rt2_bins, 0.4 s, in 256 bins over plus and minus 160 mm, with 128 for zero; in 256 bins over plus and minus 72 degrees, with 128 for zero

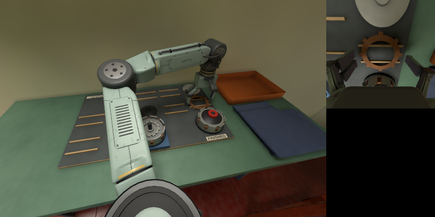R 673 -288 890, 0 0 -100, 1 -100 0, 120. Base. Camera 235 -15 1313, 69 -13 -71, -18 -98 0

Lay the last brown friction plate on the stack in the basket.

0 129 128 116 128 128 128 1 128 128 128
